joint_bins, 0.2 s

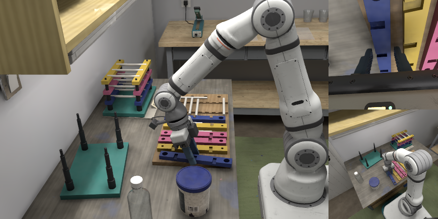R joints 5 13 125 0 62 1, 386 -28 33, -34 4 -94, -11 -99 0, 42. Torso joints 276. Base. Camera 307 855 706, 16 -86 -49, -99 -15 -6

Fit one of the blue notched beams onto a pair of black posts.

128 128 128 128 128 128 5 128 128 128 128
